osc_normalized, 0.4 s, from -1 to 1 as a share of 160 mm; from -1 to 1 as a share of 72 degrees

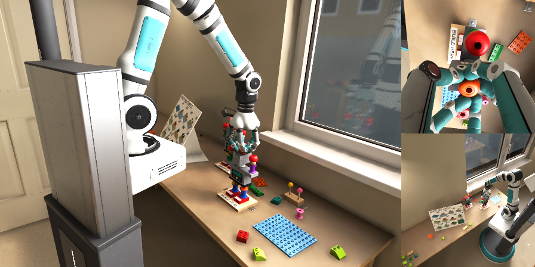R 431 -138 218, 0 1 -100, 51 -86 -1, 29, tips 0 -22 145, 15 -17 143, 20 12 145, -2 22 143, -13 13 137. Base. Camera -359 -613 619, 71 61 -35, 66 -75 1

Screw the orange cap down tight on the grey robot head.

[0.001, 0.002, 0.003, -0.001, 0.001, 0.153, 0.64, 0.000, 0.000, 0.000, 0.000, 0.000, 0.000, 0.000, 0.000, 0.000, 0.000, 0.000, 0.000, -0.006, -0.005, 0.000, 0.000, 0.000, 0.000]
